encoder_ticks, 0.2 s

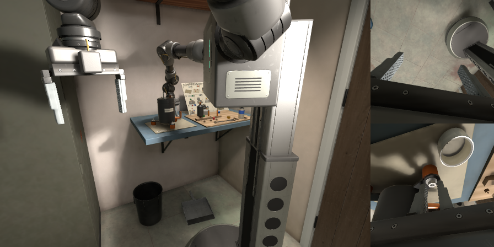R joints 106 42 138 83 46 42 31, 307 -599 57, -21 40 -89, -89 -45 1, 21. L joints 135 44 -126 133 -67 22 -53, 402 300 283, 0 0 -100, -73 -69 0, 110. Torso joints 796. Base. Camera 206 650 356, 2 -96 -28, -100 -1 -3
3251,2529,3614,2992,2577,2526,2397,21,3587,2546,619,3563,1284,2293,1445,110,796,0,0,2048

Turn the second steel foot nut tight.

3246,2523,3612,2990,2579,2525,2385,1,3587,2546,620,3563,1284,2293,1445,110,796,0,0,2048
